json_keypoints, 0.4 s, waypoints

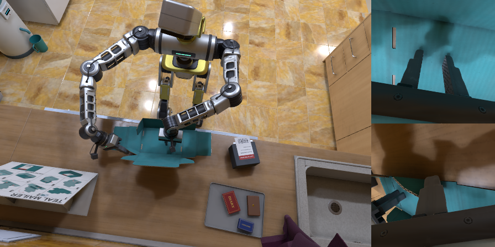R 592 -207 37, 15 70 -70, 6 -71 -70, 0. L 511 -1 16, 11 0 -99, 2 -100 0, 30. Base. Camera 836 63 1120, -37 0 -93, -14 99 5
{"right": {"points": [574.6, -291.2, 121.2, 591.9, -199.9, 44.5, 593.1, -214.1, 30.5]}, "left": {"points": [498.4, -0.9, 135.1, 512.1, -25.6, 15.8, 510.9, 24.5, 15.8]}, "base": [0.0, 0.0, 0.000]}

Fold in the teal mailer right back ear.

{"right": {"points": [502.5, -258.0, 123.7, 542.2, -179.3, 41.6, 543.5, -195.3, 29.4]}, "left": {"points": [497.9, -1.3, 130.6, 510.8, -26.3, 11.3, 509.6, 23.8, 11.2]}}
